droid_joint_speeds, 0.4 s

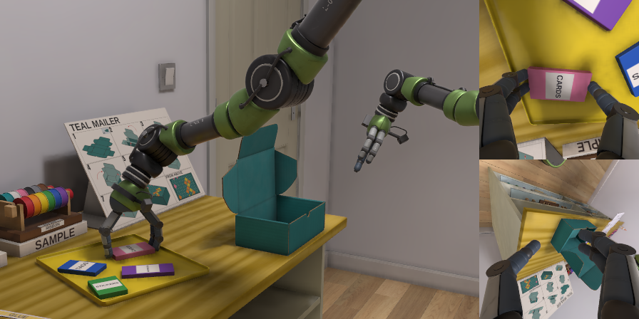R joints 7 8 92 17 -80 -141, 528 -152 156, -16 66 -73, -75 40 53, 59, tips 0 -39 146, 12 38 147, -12 38 147. L joints 22 31 39 -43 -60 -93, 577 494 22, 0 0 -100, 1 100 0, 88, tips 0 53 146, 12 -53 147, -12 -52 147. Torso joints 801. Base. Camera -614 987 478, 82 -54 -20, -55 -84 1

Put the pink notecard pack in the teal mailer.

[0.00, 0.00, 0.00, 0.00, 0.00, 0.00, 0.53, 0.000, 0.000, 0.000, 0.000, 0.000, 0.000, 0.000, 0.000, 0.000, 0.01, -0.22, 0.62, 0.13, -0.29, -0.30, 0.42, 0.000, 0.000, 0.000, 0.000, 0.000, 0.000, 0.000, 0.000, 0.000, 0.000, 0.000, 0.000, 0.000]
